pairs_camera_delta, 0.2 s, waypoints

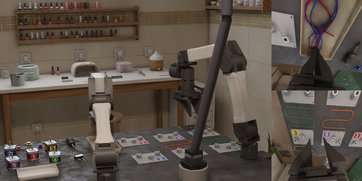R 255 99 1920, 2 98 19, -84 13 -53, 40. L -146 198 1898, 1 96 27, -96 8 -27, 2. Camera 1405, -2 -98 -20

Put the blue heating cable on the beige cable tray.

R: position x=+0 y=+0 z=+0 rotation rx=+0.1 ry=+0.0 rz=+0.1 grip=-1 | L: position x=+0 y=-1 z=-2 rotation rx=-0.4 ry=+0.5 rz=+0.2 grip=-1
